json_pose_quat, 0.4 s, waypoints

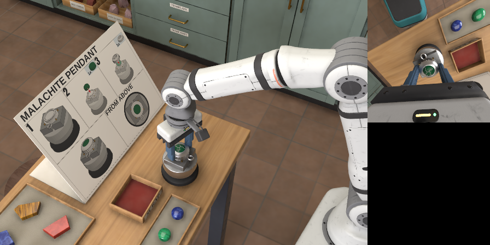R 528 141 103, 0 0 -100, 20 98 0, 50. Camera 105 712 1039, 38 -53 -76, -81 -59 0
{"arm": {"position": [0.528, 0.141, 0.103], "rotation": [0.002, 0.102, 0.995, 0.001], "gripper": 0.050}}

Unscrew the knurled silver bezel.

{"arm": {"position": [0.529, 0.142, 0.104], "rotation": [0.003, -0.339, 0.941, -0.003], "gripper": 0.040}}
